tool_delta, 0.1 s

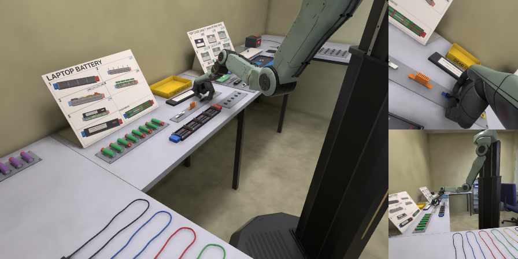R 37 560 1172, -1 100 0, -75 -1 67, 6, tips 23 38 129, 24 74 130, 8 52 90, -13 49 80. Base. Camera 1334, -1 54 84, 100 2 0

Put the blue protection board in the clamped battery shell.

R500500500500500500497t500503500i500497501m500500500r500500500 B500500500
